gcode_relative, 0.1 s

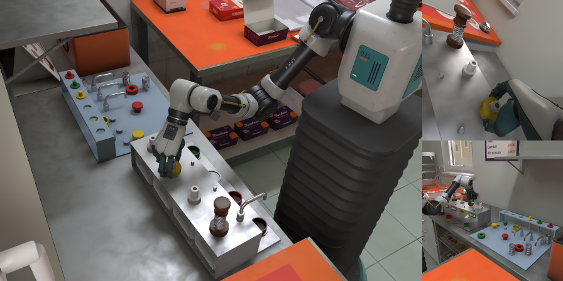R 531 -273 937, -1 0 -100, 92 40 0, 43, tips 12 18 124, 23 75 125, 7 75 125, -9 40 62, -21 39 56. Base. Camera 1085 408 1834, -54 -52 -67, -74 67 7

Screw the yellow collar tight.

G91 G1 X0.3 Y-0.5 Z0.2 A0.1 B0.2 C-11.4 S27.7
M100 (thumb) 0.1 -0.9 0.5
M100 (index) 0.3 0.9 0.4
M100 (ring) 0.1 -0.1 -1.7
